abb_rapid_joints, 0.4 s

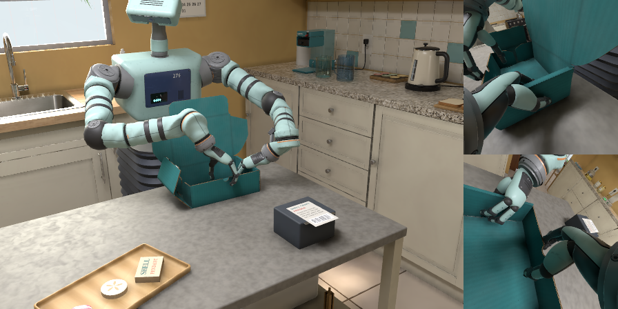R joints 67 35 -52 90 83 -81 47, 543 -27 66, -14 1 -99, 77 63 -10, 54, tips 13 6 105, 17 73 106, 3 73 105. L joints 69 32 -58 55 152 -113 -16, 476 104 28, -55 8 -83, 11 99 2, 4, tips 19 -37 104, 19 -53 105, 4 -54 103. Torso joints 226. Base. Camera 1636 -644 605, -81 48 -34, 52 85 -3
T_ROB_R: MoveAbsJ [66.9,35.2,-52.0,90.2,83.0,-80.7,46.8], vmax, fine, tool0;
T_ROB_R: g_MoveTo 54.0;
T_ROB_R: Set_thumb [12.9,6.4,104.5];
T_ROB_R: Set_index [17.1,73.4,105.5];
T_ROB_R: Set_middle [3.2,72.5,104.9];
T_ROB_L: MoveAbsJ [69.2,32.4,-57.6,55.4,151.7,-113.3,-16.2], vmax, fine, tool0;
T_ROB_L: g_MoveTo 4.2;
T_ROB_L: Set_thumb [18.7,-36.7,104.0];
T_ROB_L: Set_index [18.6,-52.6,104.5];
T_ROB_L: Set_middle [3.6,-54.4,102.5];
Set_torso [226.1];
Set_base [0.0,0.0,0.0];

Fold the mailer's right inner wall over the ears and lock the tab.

T_ROB_R: MoveAbsJ [67.0,35.1,-52.0,89.9,83.6,-80.7,46.2], vmax, fine, tool0;
T_ROB_R: g_MoveTo 51.5;
T_ROB_R: Set_index [19.9,67.8,105.8];
T_ROB_R: Set_middle [3.3,72.8,105.4];
T_ROB_L: MoveAbsJ [69.1,30.5,-58.3,52.1,151.9,-114.1,-16.7], vmax, fine, tool0;
T_ROB_L: g_MoveTo 0.0;
T_ROB_L: Set_thumb [15.0,-52.1,97.5];
T_ROB_L: Set_index [17.4,-43.6,101.5];
T_ROB_L: Set_middle [3.6,-57.2,103.7];
Set_torso [225.1];
Set_base [0.1,-0.1,0.0];
